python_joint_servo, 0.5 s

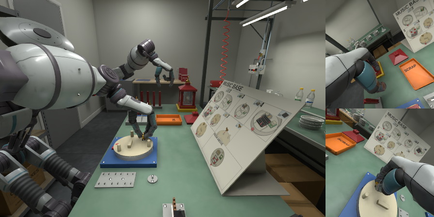R joints 153 47 -105 134 -114 71 -100, 624 -61 63, 7 1 -100, 97 23 7, 3, tips 21 46 154, 34 68 155, 9 70 155. L joints 149 74 -83 122 79 -91 57, 643 362 198, 1 0 -100, -98 -20 -1, 31, tips 21 -22 153, 22 -93 155, 9 -54 93. Torso joints 281. Camera 792 -577 346, -16 94 -31, 98 17 1
right.servo_j([2.678, 0.827, -1.841, 2.342, -1.993, 1.231, -1.744])
right.gripper.move(0.003)
right.move_thumb(0.021, 0.046, 0.154)
right.move_index(0.034, 0.068, 0.155)
right.move_middle(0.009, 0.070, 0.155)
left.servo_j([2.608, 1.297, -1.456, 2.135, 1.374, -1.596, 0.999])
left.gripper.move(0.031)
left.move_thumb(0.021, -0.022, 0.153)
left.move_index(0.022, -0.093, 0.155)
left.move_middle(0.009, -0.054, 0.093)
torso.move(0.281)

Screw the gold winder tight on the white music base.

right.servo_j([2.675, 0.829, -1.838, 2.342, -1.995, 1.230, -1.741])
right.gripper.move(0.000)
right.move_thumb(0.023, 0.061, 0.148)
right.move_index(0.032, 0.060, 0.152)
right.move_middle(0.008, 0.063, 0.152)
left.gripper.move(0.030)
left.move_index(0.022, -0.093, 0.154)
left.move_middle(0.009, -0.054, 0.092)
